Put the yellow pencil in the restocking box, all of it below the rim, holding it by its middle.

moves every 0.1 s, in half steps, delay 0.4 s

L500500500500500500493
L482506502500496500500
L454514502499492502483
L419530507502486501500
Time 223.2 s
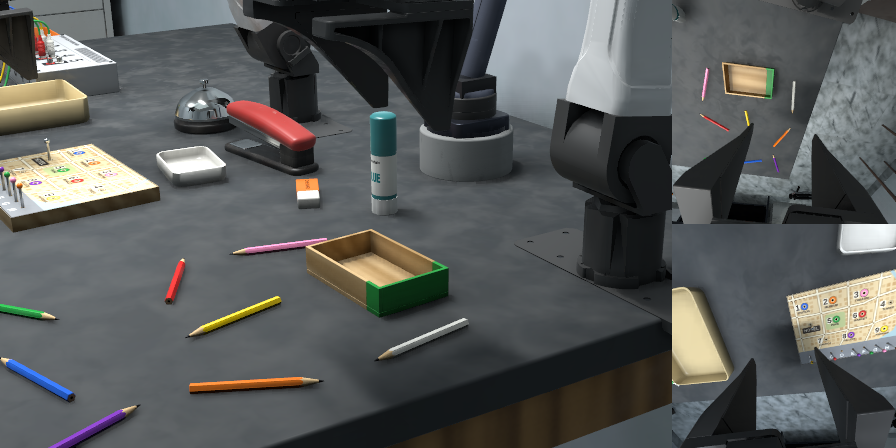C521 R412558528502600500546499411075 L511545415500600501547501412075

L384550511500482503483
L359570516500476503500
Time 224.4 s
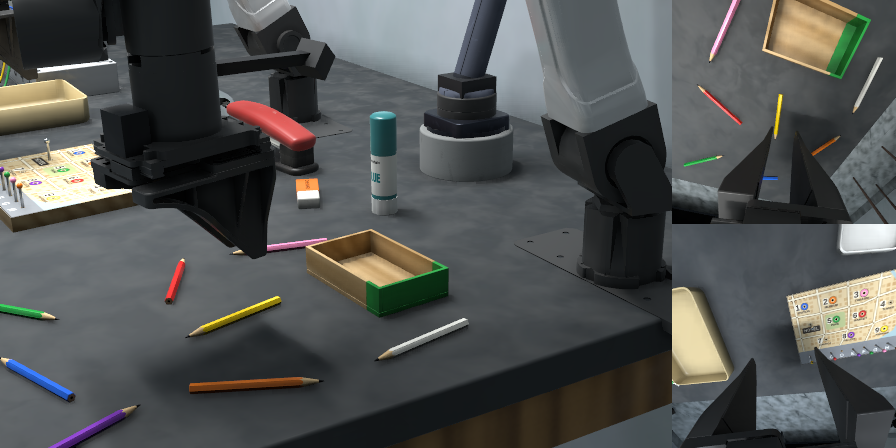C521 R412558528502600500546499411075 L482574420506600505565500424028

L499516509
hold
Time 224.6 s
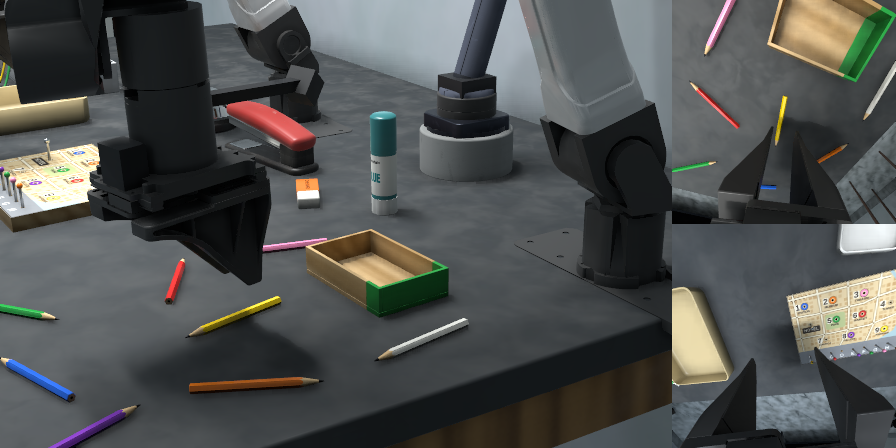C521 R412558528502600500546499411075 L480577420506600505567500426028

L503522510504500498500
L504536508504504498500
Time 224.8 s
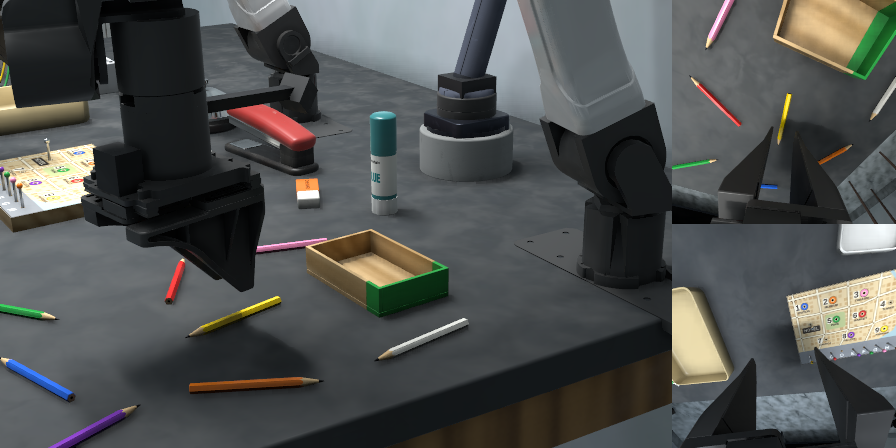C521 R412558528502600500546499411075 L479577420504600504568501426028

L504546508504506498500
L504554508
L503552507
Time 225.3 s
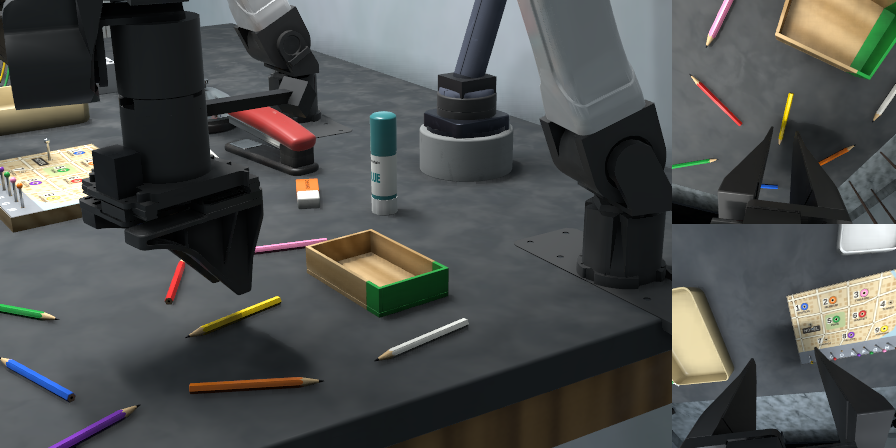C521 R412558528502600500546499411075 L479579420504600505568501426028

hold
hold
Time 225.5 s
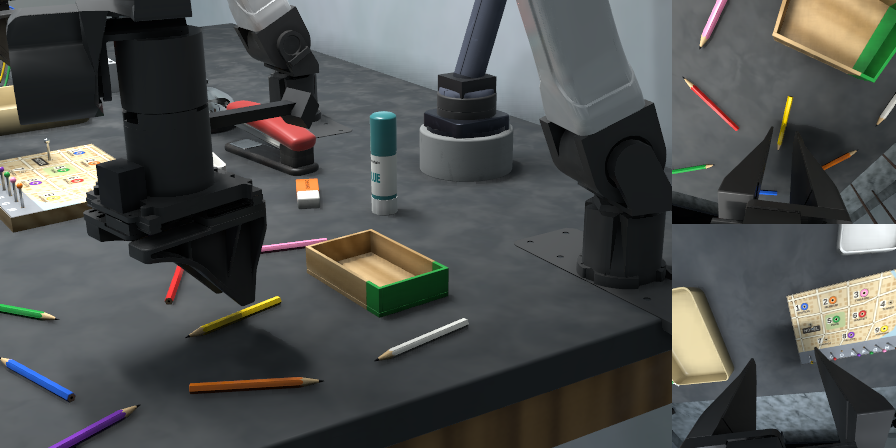C521 R412558528502600500546499411075 L480582420504600505567501426028

L503516507501504498472
hold
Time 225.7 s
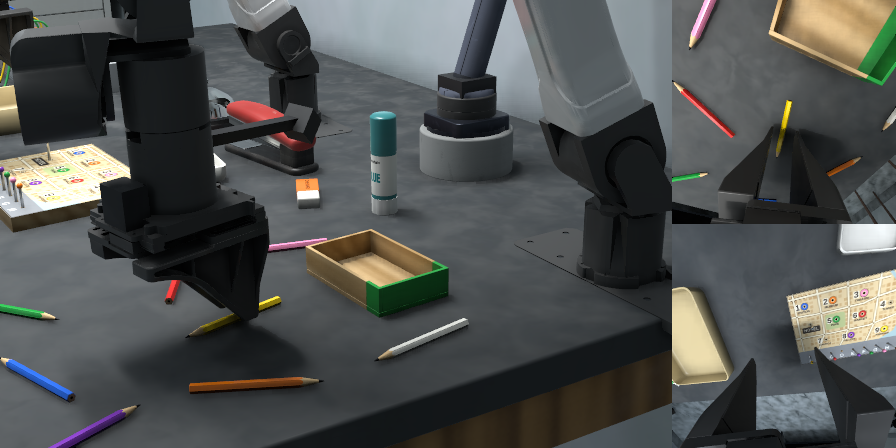C521 R412558528502600500546499411075 L480584420505600505567501426028

L504514508502504497500
hold
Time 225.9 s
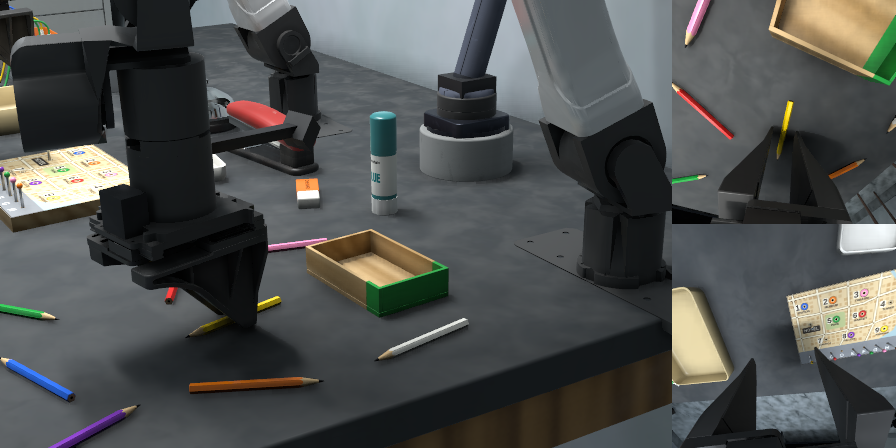C521 R412558528502600500546499411075 L479584420503600505567501426028

hold
hold
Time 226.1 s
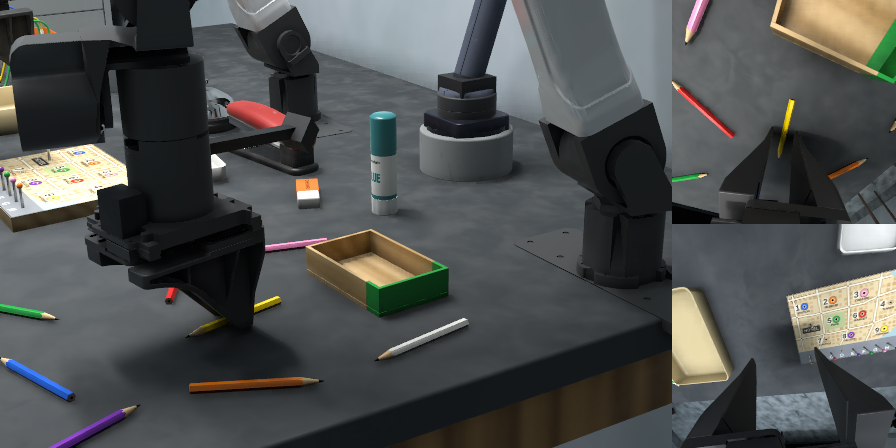C521 R412558528502600500546499411075 L479585420503600504567501426006

L500484507502500501500
L495454507499494504500
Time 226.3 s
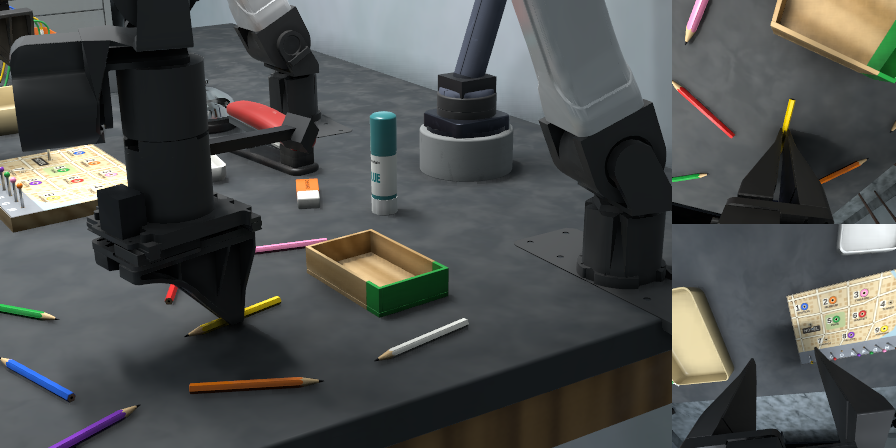C521 R412558528502600500546499411075 L479585420503600504567501426005

L503432507499480504500
L510412507498464503500
L530406514496446502500
L553414522498430496500
L571430531499416492500
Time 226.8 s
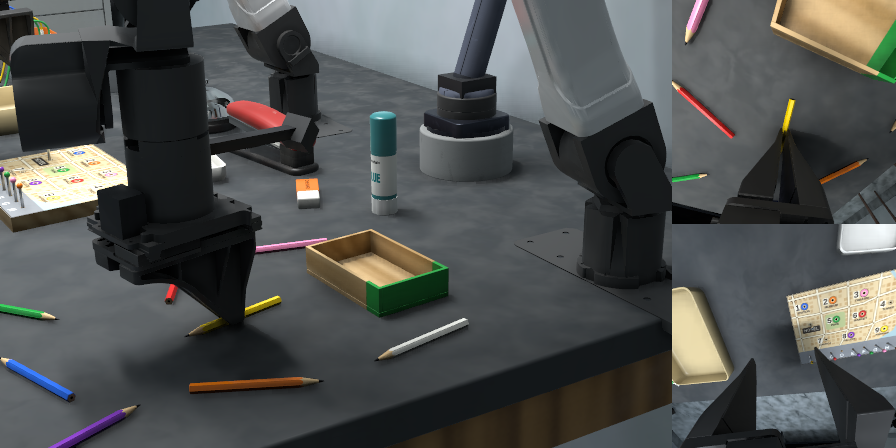C521 R412558528502600500546499411075 L480584420504600505567501426005

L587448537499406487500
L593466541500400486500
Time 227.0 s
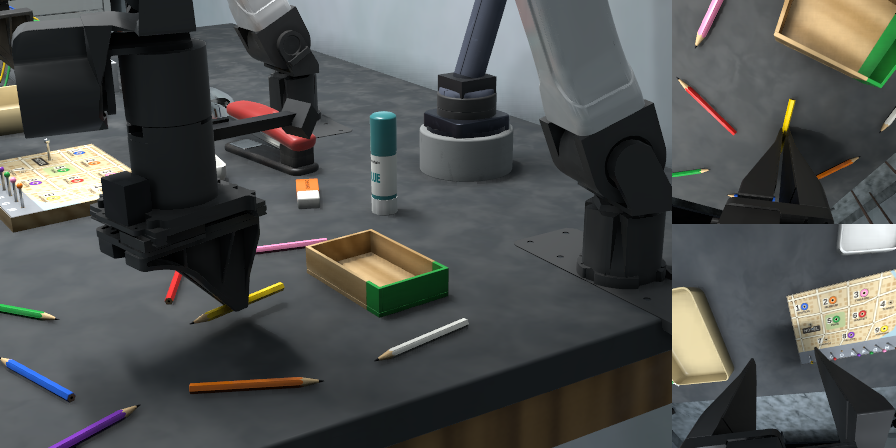C521 R412558528502600500546499411075 L480579420502600504572501431005

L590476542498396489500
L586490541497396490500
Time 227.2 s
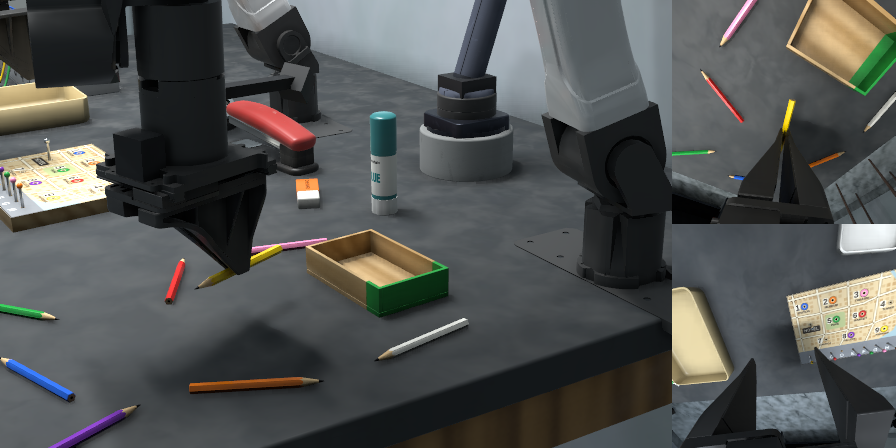C521 R412558528502600500546499411075 L482572422499600503581502442005

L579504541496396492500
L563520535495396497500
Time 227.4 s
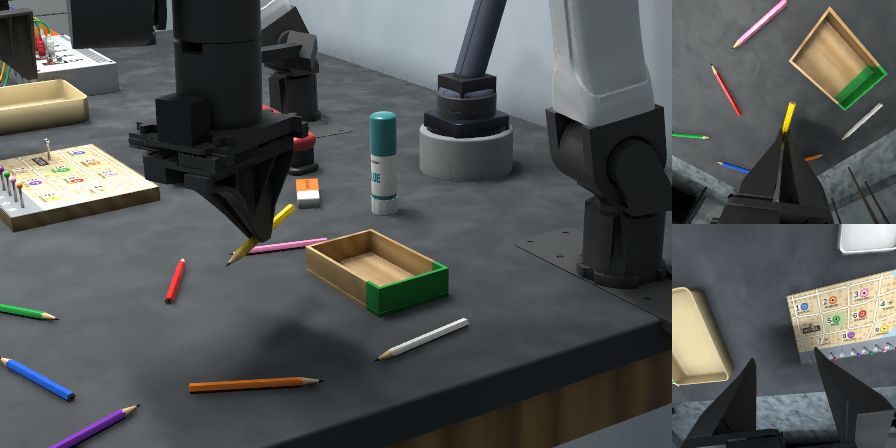C521 R412558528502600500546499411075 L490568425502600504593500464005

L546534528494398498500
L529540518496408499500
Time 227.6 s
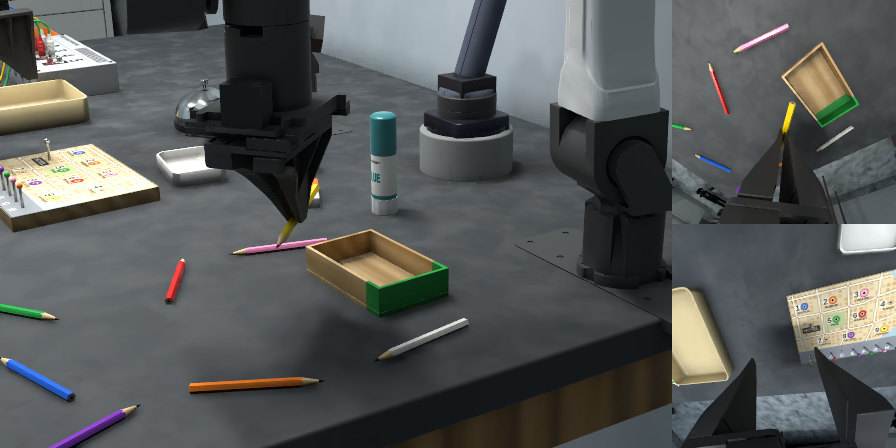C521 R412558528502600500546499411075 L495567428502600504598499480005

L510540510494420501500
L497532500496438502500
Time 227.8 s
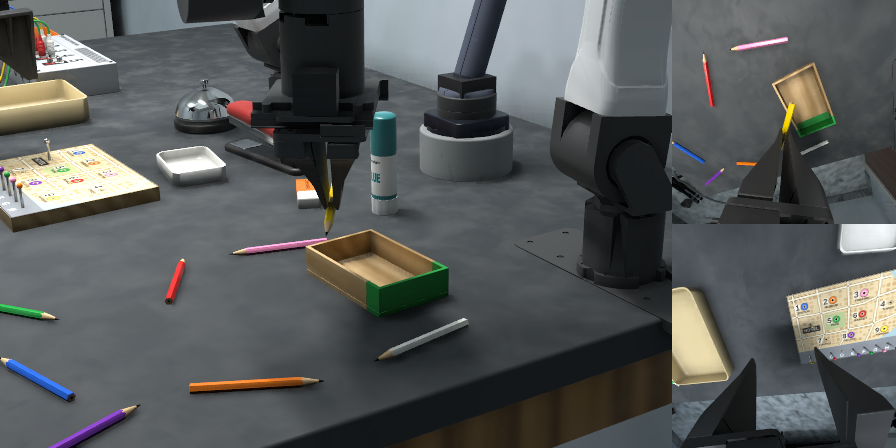C521 R412558528502600500546499411075 L503567431502600504600497507005

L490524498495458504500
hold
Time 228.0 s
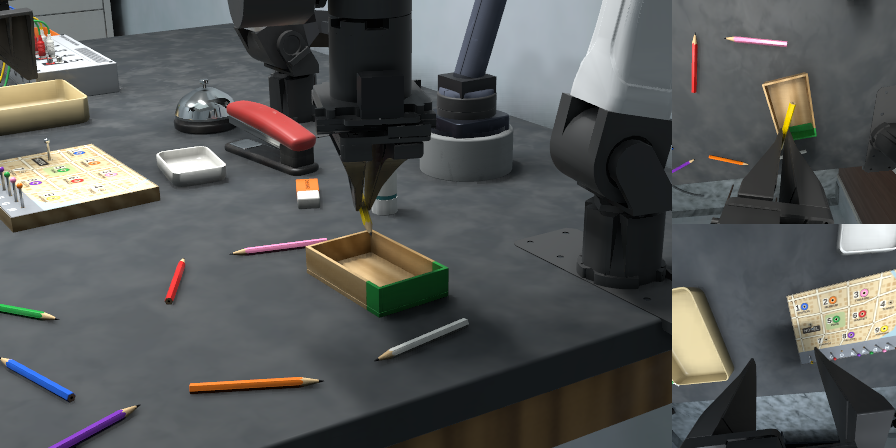C521 R412558528502600500546499411075 L507570434503600504596496528005

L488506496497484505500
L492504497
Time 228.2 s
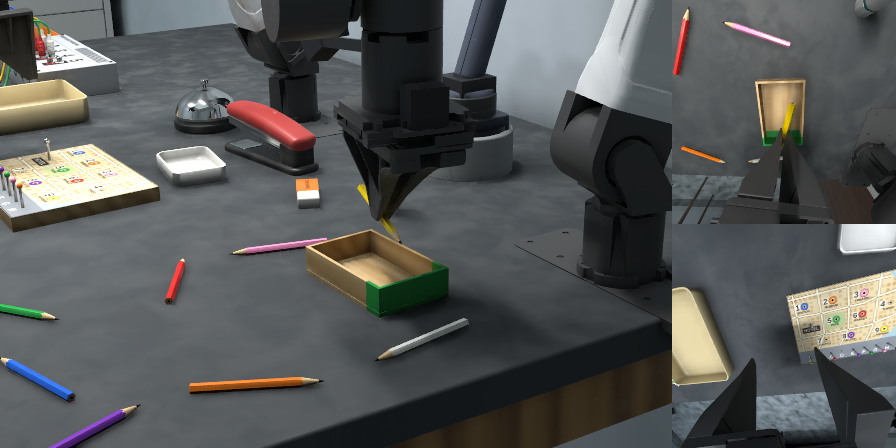C521 R412558528502600500546499411075 L508573435504600504590495543005

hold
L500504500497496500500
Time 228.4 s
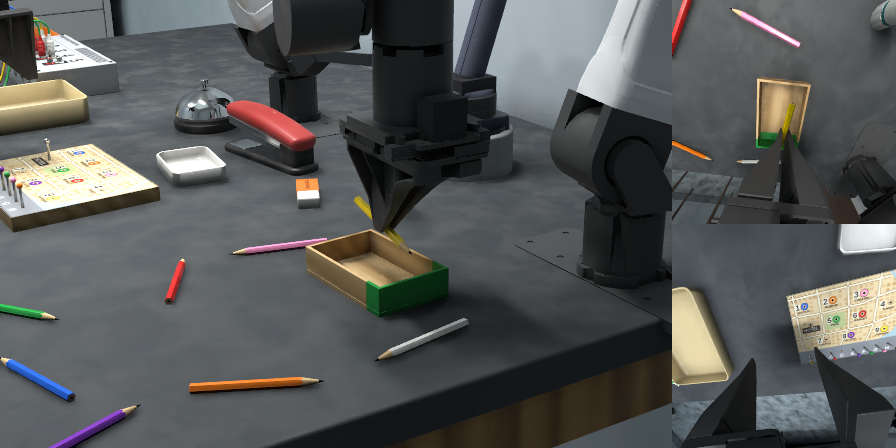C521 R412558528502600500546499411075 L507574434503600504586495550005

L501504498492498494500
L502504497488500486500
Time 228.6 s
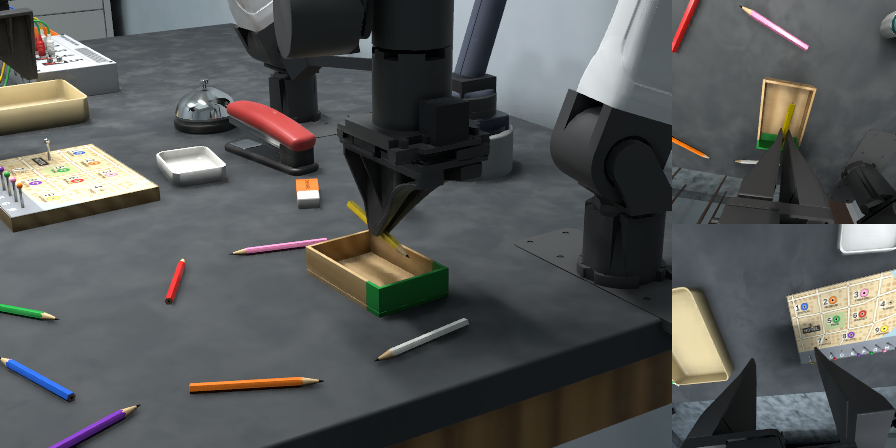C521 R412558528502600500546499411075 L507574434502600504585496552005

L501508496479500481500
L499508494473500476500
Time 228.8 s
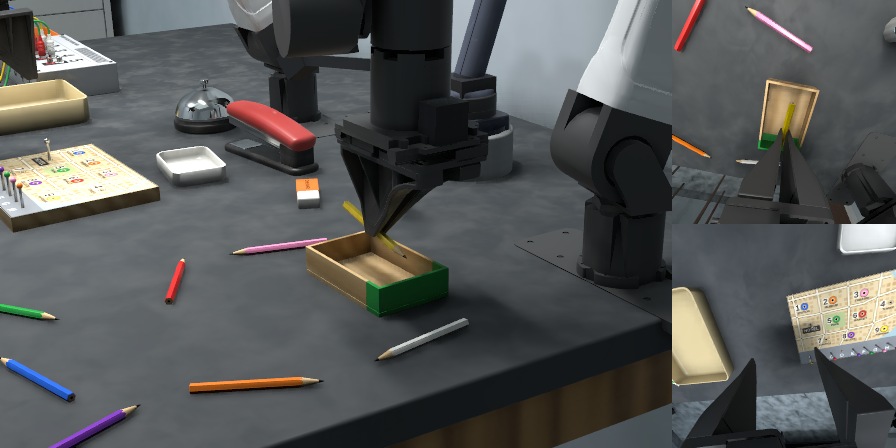C521 R412558528502600500546499411075 L506574434502600503585497553005

L495506494471498479500
L494504491470498484500
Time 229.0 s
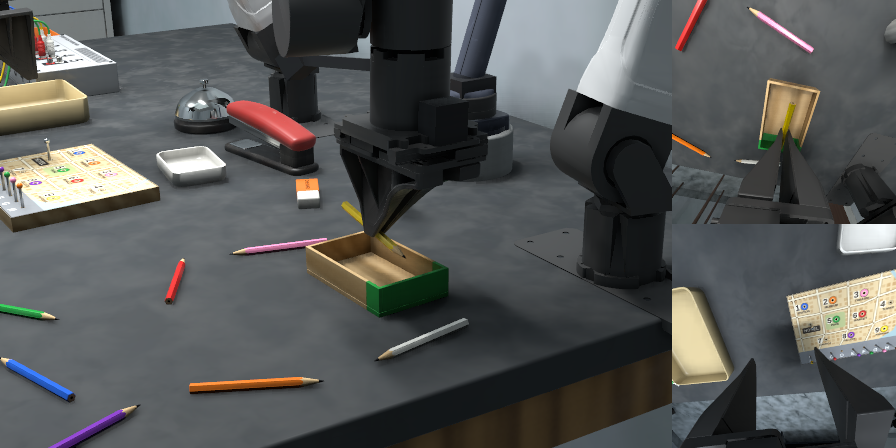C521 R412558528502600500546499411075 L506574434502600502585497553005

L496504488476494488500
hold
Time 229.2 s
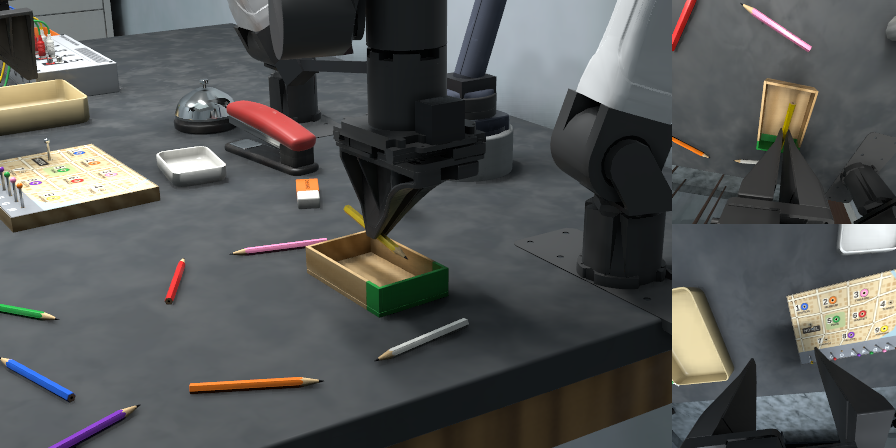C521 R412558528502600500546499411075 L507575435508600499585494552005

L498498489489494495500
hold
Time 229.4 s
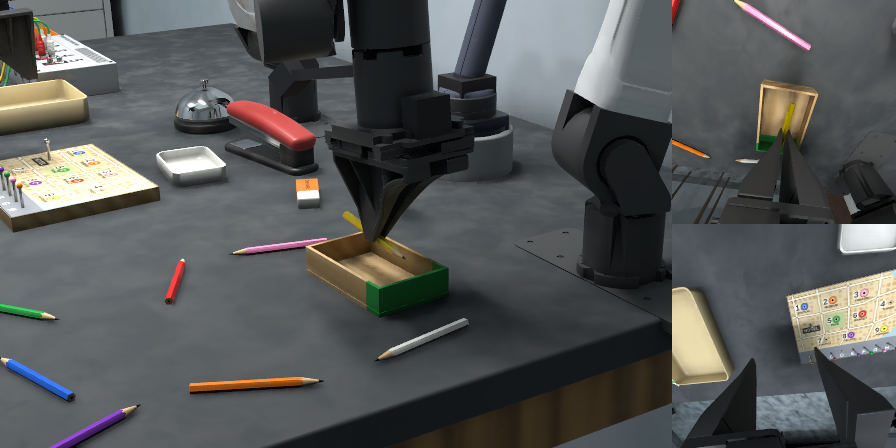C521 R412558528502600500546499411075 L506576435512599493586493551005

hold
hold
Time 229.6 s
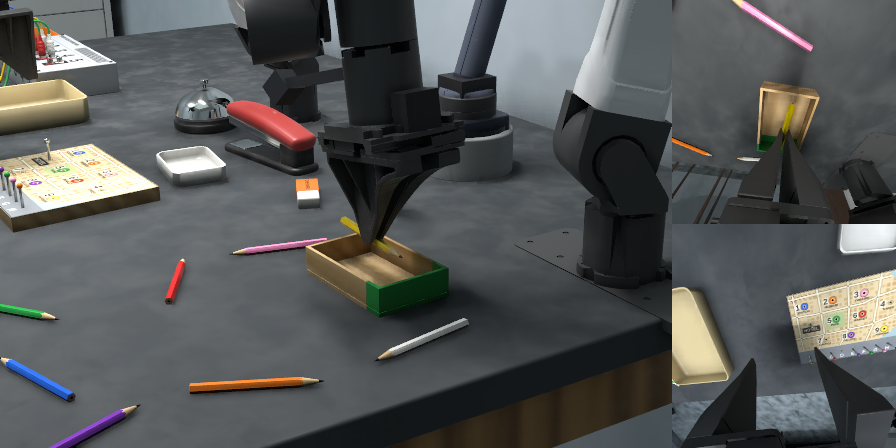C521 R412558528502600500546499411075 L507577435516598487585493552005

L501496496495500497500
L505496493493502493500
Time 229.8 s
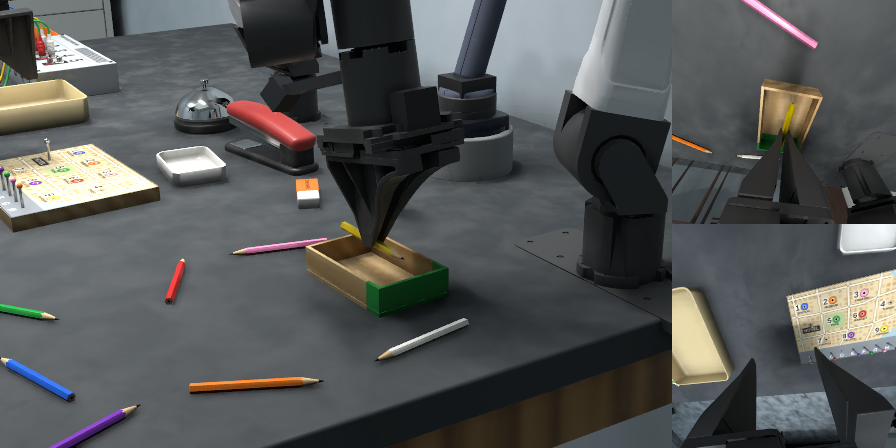C521 R412558528502600500546499411075 L507577434517598486585493553005

L505496493490506490500
L505496493488508489500
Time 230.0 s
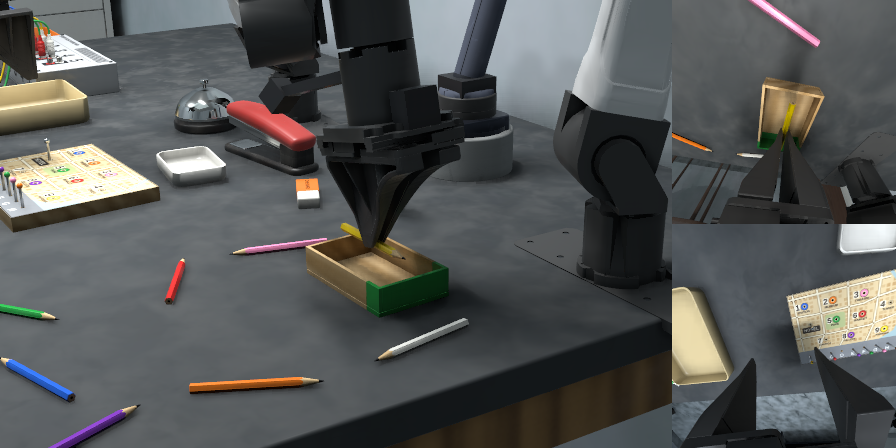C521 R412558528502600500546499411075 L507577434517597486584493553005

L505496493488510489500
L502496494489508492500
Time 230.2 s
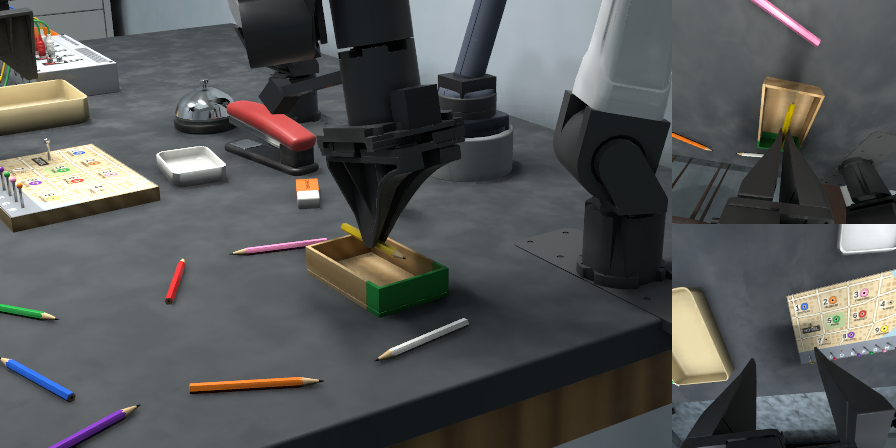C521 R412558528502600500546499411075 L508577434519597485584492553005

L502496494
hold
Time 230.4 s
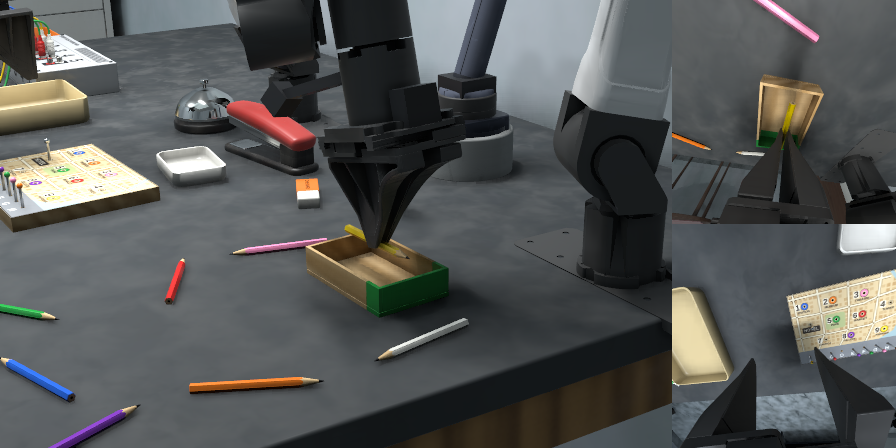C521 R412558528502600500546499411075 L508577434520596483585491552005

hold
hold
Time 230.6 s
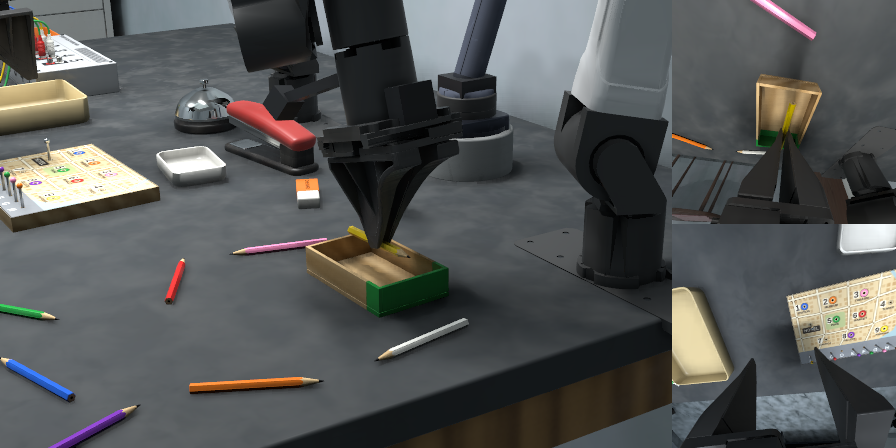C521 R412558528502600500546499411075 L508577434522596481586490550005

hold
L498516499500498497500
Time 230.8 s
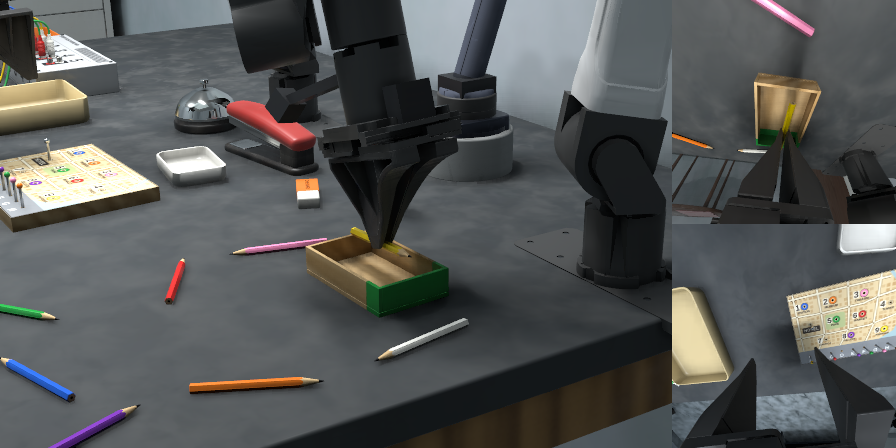C521 R412558528502600500546499411075 L509577434523595479587490549005

L500532503503496495500
L500544503
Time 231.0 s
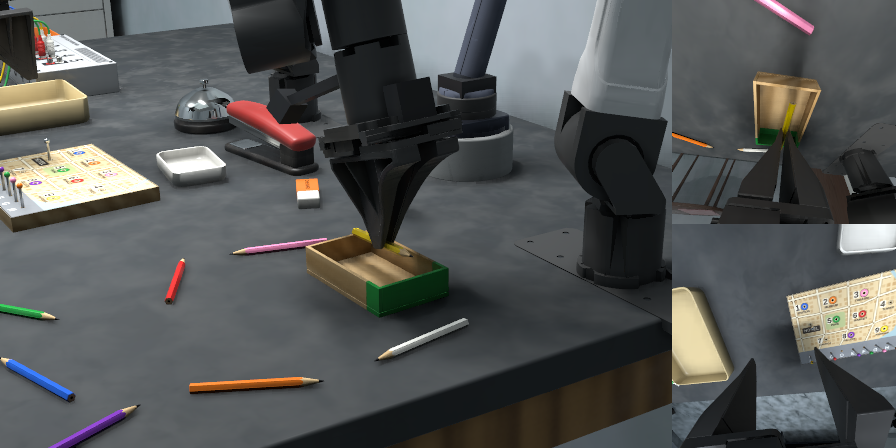C521 R412558528502600500546499411075 L509577433523595479587490549005

L502550504503496495500
L502542504
L498532503
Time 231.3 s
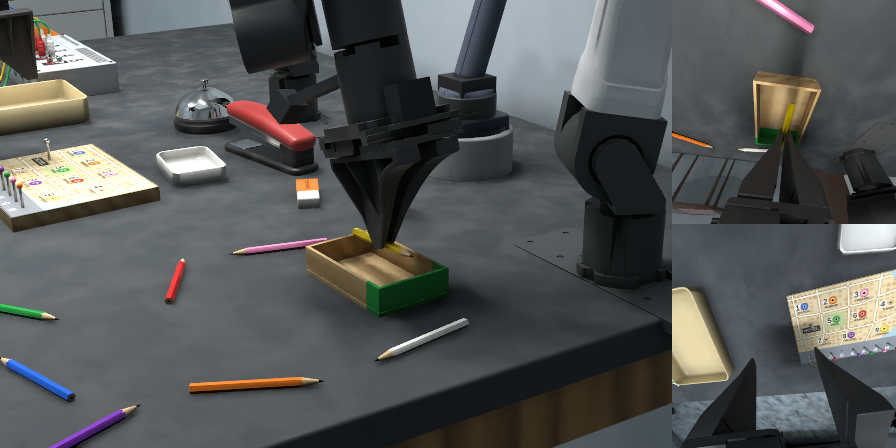C521 R412558528502600500546499411075 L509577433523595479586490549005

hold
hold
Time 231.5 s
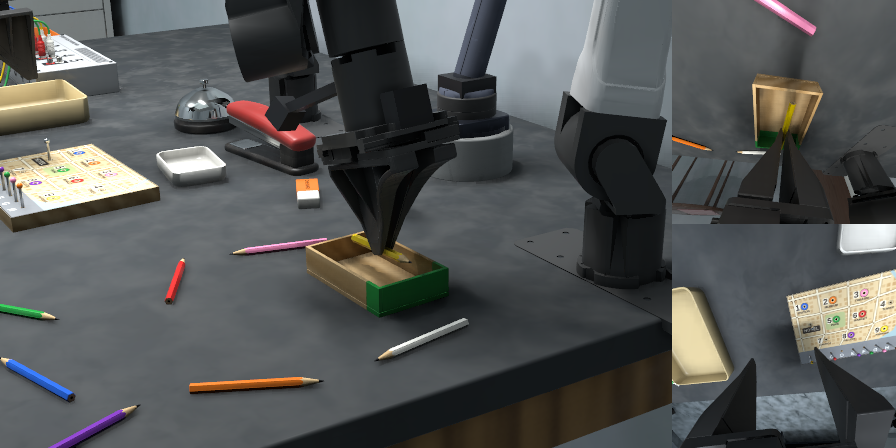C521 R412558528502600500546499411075 L510581433526594479586487550005

L499520504504498501500
L500524507507500500500
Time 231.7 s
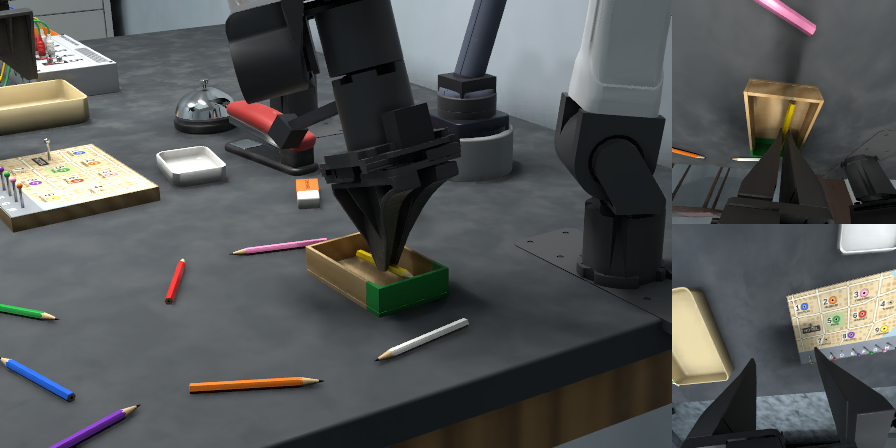C521 R412558528502600500546499411075 L510583433526594480586487550005

hold
L500526507507500500500
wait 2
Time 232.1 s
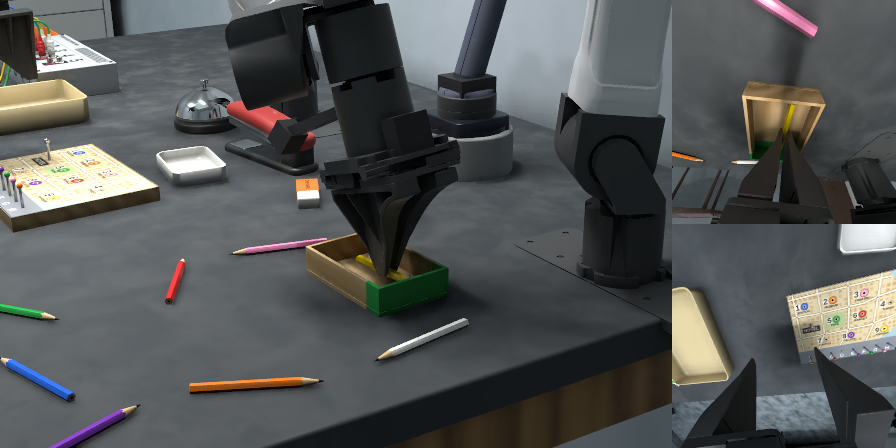C521 R412558528502600500546499411075 L509583434526595480586487550005

hold
L498522506506500499513
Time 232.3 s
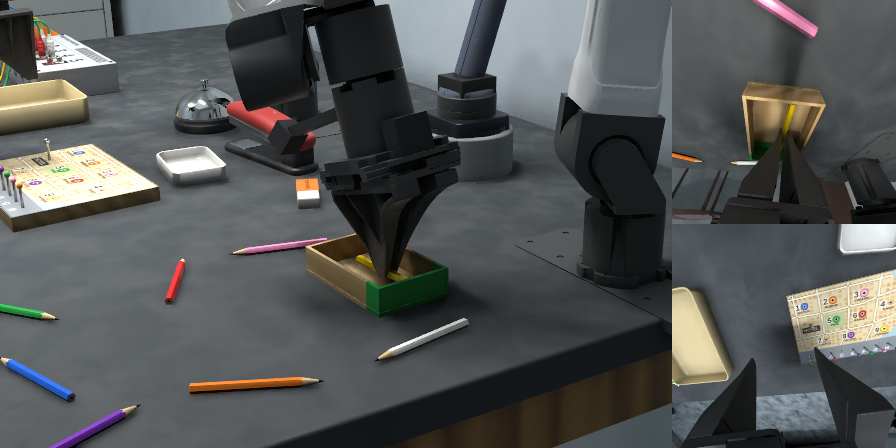C521 R412558528502600500546499411075 L509583434526595481586487550005

hold
hold
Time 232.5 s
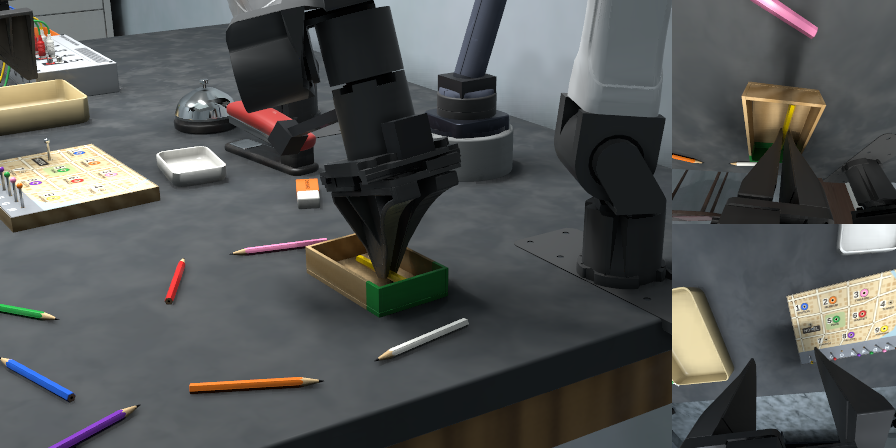C521 R412558528502600500546499411075 L509583434526595481586486549005

hold
L492504501502500504500
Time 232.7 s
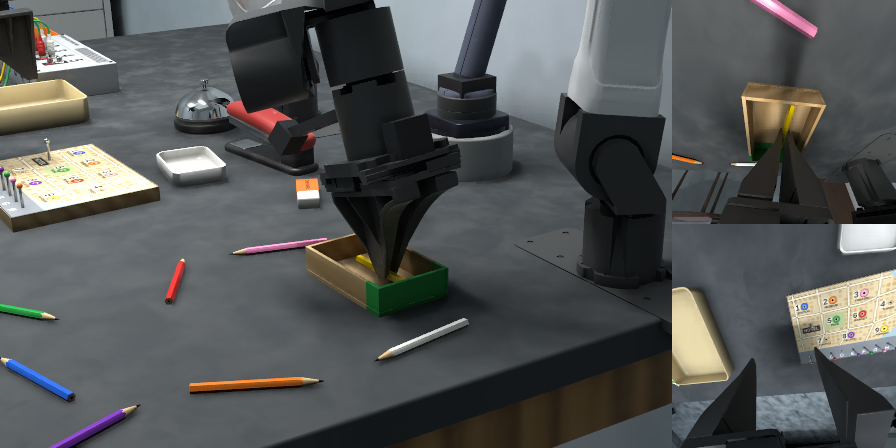C521 R412558528502600500546499411075 L509583434526595481586486549005

L491470499501500508500
L490432500507500515500
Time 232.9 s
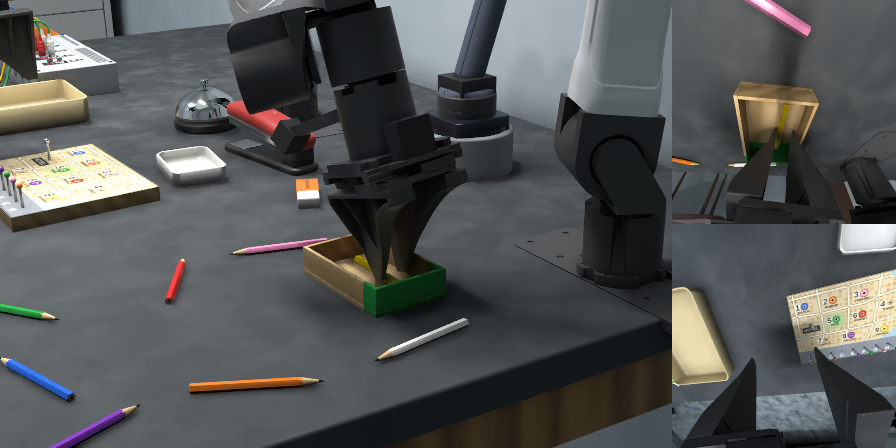C521 R412558528502600500546499411075 L510583434527595482586485549018

L490392500515502520500
L490364500524504529527
L501360506530506526500
L516378512532510520540
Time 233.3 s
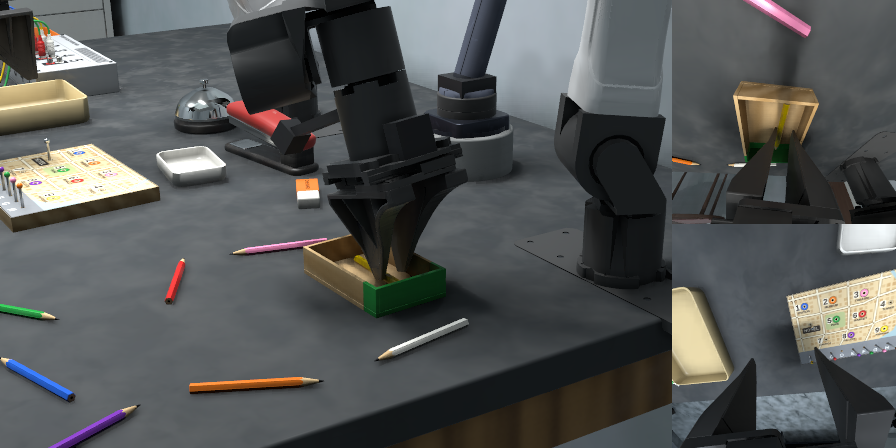C521 R412558528502600500546499411075 L510582434526595483586485549018

L523402519531512515530
L522430521526512508500
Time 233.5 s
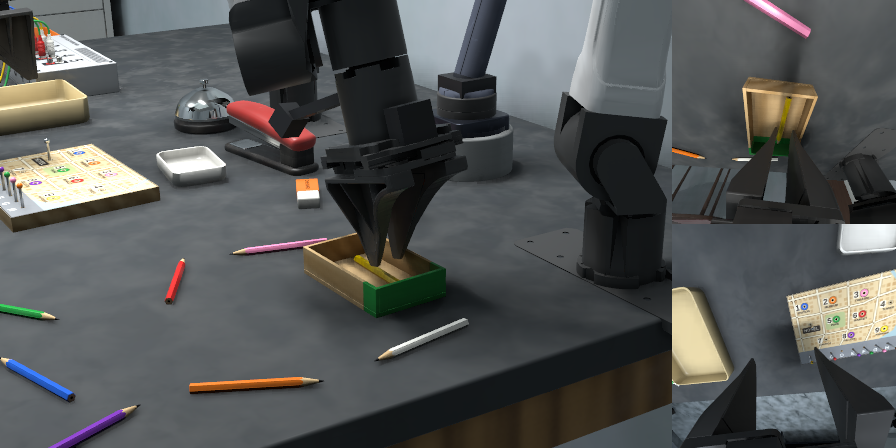C521 R412558528502600500546499411075 L508575434520597485586490549018

hold
L513476516513508502500
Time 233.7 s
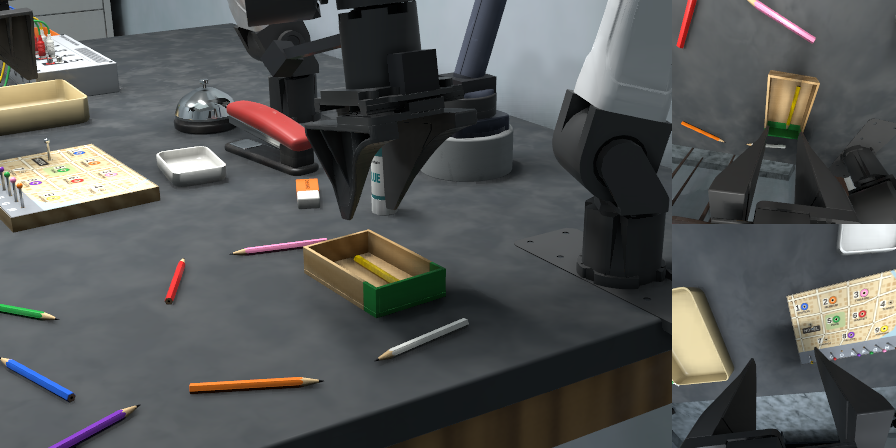C521 R412558528502600500546499411075 L506565432510599490587497550056

hold
L503488507
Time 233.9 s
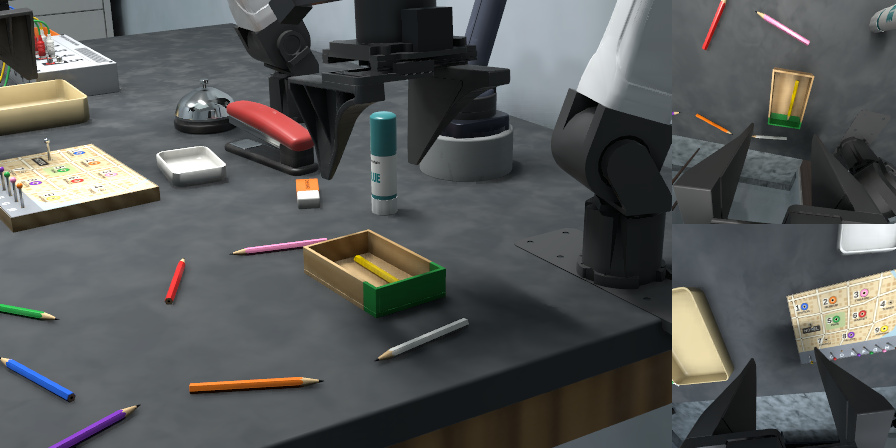C521 R412558528502600500546499411075 L507558433505600496588497548075

hold
hold
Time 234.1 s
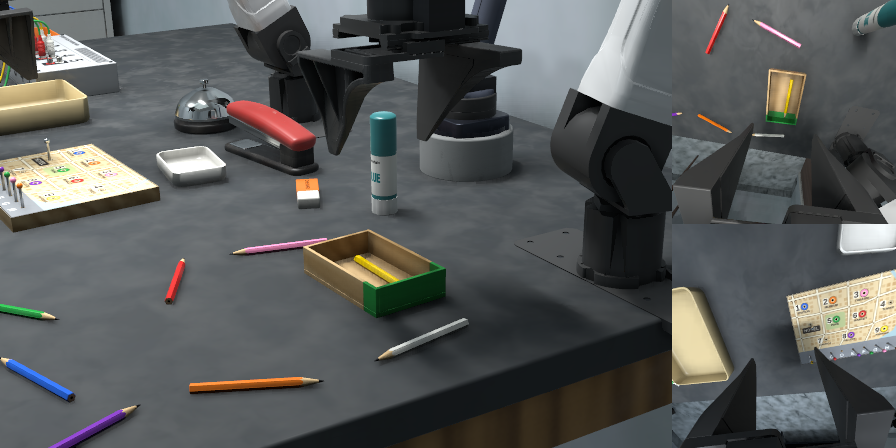C521 R412558528502600500546499411075 L509555434505600500589495546075

hold
hold
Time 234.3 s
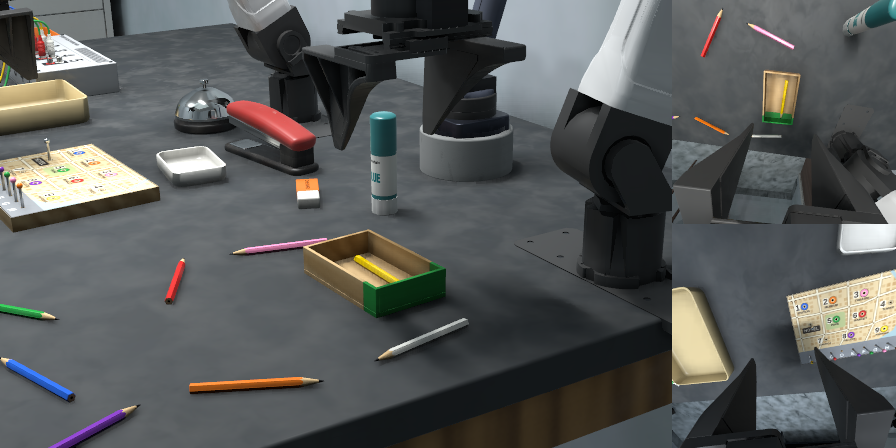C521 R412558528502600500546499411075 L509555435506600502589494545075

hold
hold
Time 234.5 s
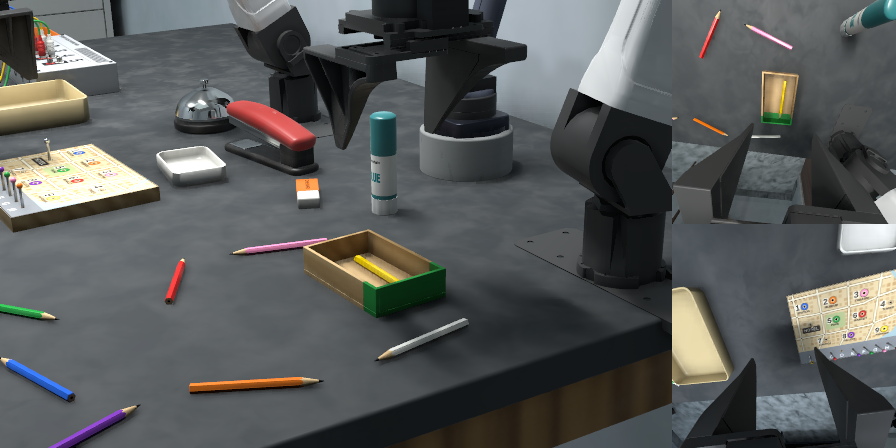C521 R412558528502600500546499411075 L509555435506600502589494545075

hold
hold
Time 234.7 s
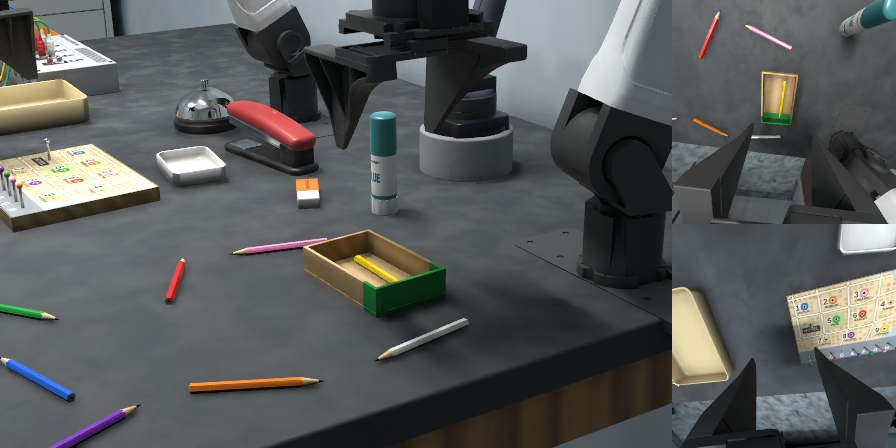C521 R412558528502600500546499411075 L509555435506600502589494545075

hold
hold
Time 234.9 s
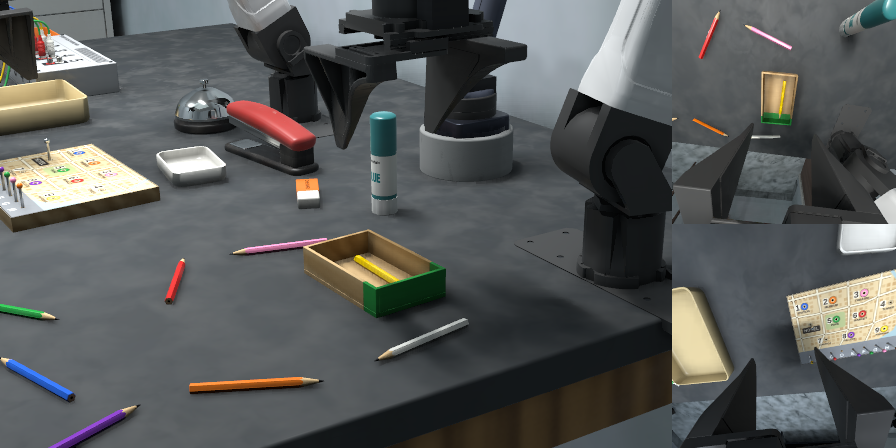C521 R412558528502600500546499411075 L509555435506600502589494545075

hold
hold
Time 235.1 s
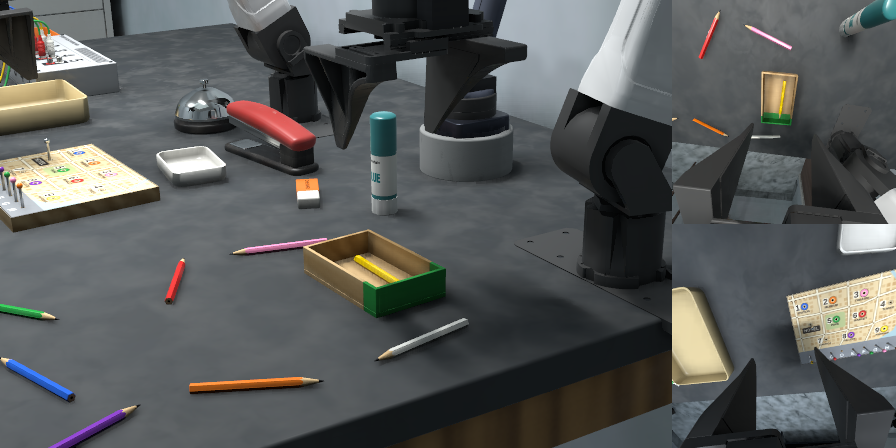C521 R412558528502600500546499411075 L509555435506600502589494545075

done
